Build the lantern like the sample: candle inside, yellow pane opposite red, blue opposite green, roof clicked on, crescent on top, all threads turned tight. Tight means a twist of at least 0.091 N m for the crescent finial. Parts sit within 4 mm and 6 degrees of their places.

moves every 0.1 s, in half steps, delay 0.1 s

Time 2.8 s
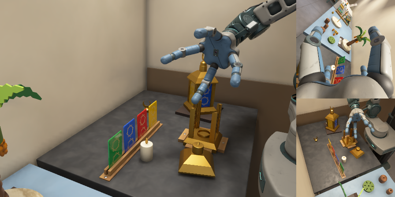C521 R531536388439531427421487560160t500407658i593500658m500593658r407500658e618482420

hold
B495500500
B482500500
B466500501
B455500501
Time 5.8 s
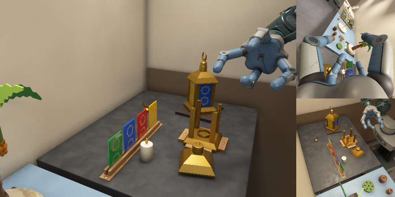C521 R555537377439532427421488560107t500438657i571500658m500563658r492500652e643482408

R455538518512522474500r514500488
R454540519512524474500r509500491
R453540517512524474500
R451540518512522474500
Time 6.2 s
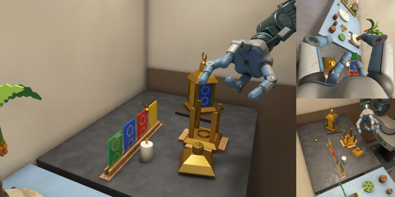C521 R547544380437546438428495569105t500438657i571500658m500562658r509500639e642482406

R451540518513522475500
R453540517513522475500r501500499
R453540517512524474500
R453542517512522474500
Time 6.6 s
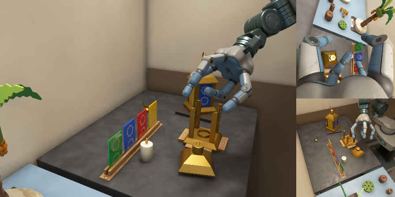C521 R535554384439564454441502581105t500438657i571500658m500562658r512500636e636482407

R451540516513522475500
R451540516513522475500
R453540517512522474500
R453542519512522474500
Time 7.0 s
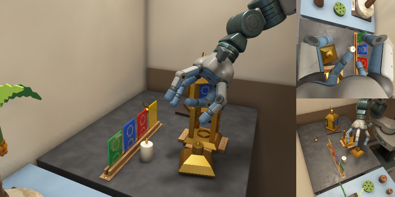C521 R525563388446578469455504589105t500438657i571500658m500562658r513500636e625482408

R451542516513522475500
R451544516513522475500
R454544515513522475500
R461544513511520476500
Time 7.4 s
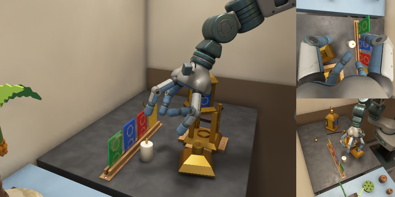C521 R517572392457588482469504595105t500438657i571500658m500562658r513500636e608484406

R471542509509518480500
R483532505507512488500
R495514502504506495500
hold
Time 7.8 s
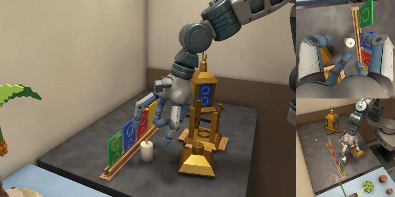C521 R510581395470595494483501599105t500438657i571500658m500562658r513500636e593487403

hold
hold
R500518500
R500538500
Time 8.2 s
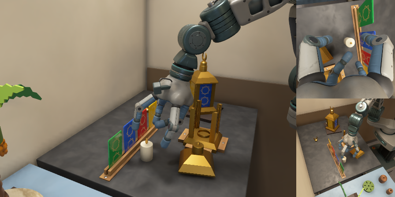C521 R509582395471596495485500599105t500438657i571500658m500562658r513500636e592487403

R498552499
R498554499e476520502
R500552500
R499544502
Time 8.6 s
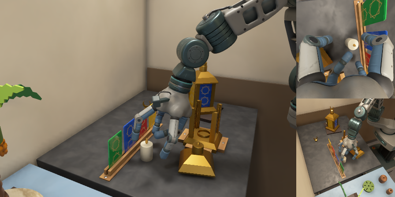C521 R509592395471596495484500599105t500438657i571500658m500562658r513500636e588489402

R496532500
R494522500
R496512499
R498504499
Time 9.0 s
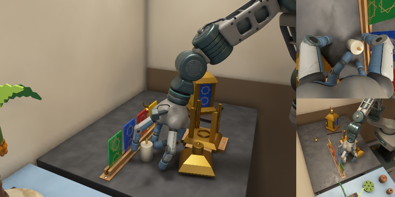C521 R509599395471596495484500599105t500438657i571500658m500562658r513500636e584492402

hold
hold
hold
Ri489500500
Ri479500500
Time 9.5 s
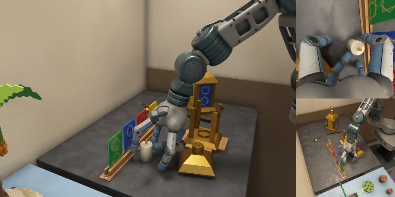C521 R508600395471596495484500599105t500438657i571500658m500562658r513500636e583492402

hold
Ri483500499
Ri478500497
Rr503500498
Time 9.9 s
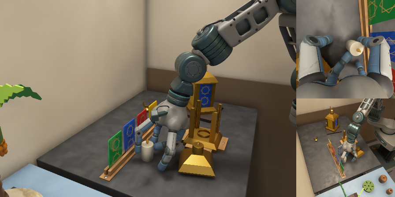C521 R508599395471596495484500599105t500438657i558500658m500562658r511500637e584492402

Rr505500496
Ri480500497r507500494
Rr509500493
Rr510500491
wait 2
R502482501501504498500
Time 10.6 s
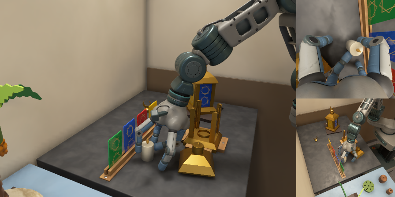C521 R508599395471596495484500599105t500438657i557500658m500562658r511500637e584492402

R502460501501508498500
R504438501500512500500
R511426504500518500500
R524416509500522500500
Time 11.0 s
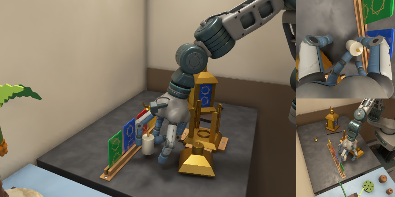C521 R509594395471596497488500599105t500438657i557500658m500562658r511500637e588490402

R538410514501524498500
R554416522501526498500
R568426529501526498500
R581442534501526498500
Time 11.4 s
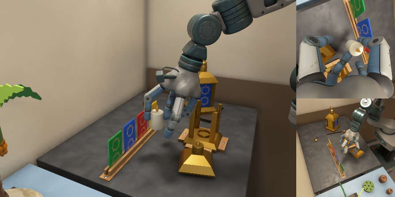C521 R515576398471596501505500600105t500438657i557500658m500562658r511500637e602484403

R590456539501526498500
R594472541499526497500
R594482541499526497500
R586490538501524498500
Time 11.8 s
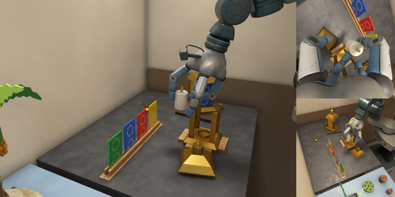C521 R535564406472596507526500597105t500438657i557500658m500562658r511500637e622482406

R576498532501520498500
R559508526501516498500
R542514520501512498500
R522512510501508498500
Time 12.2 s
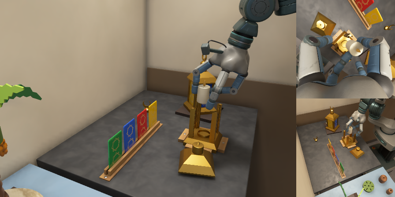C521 R551563413474596511540500592105t500438657i557500658m500562658r511500637e637483407

hold
hold
hold
hold
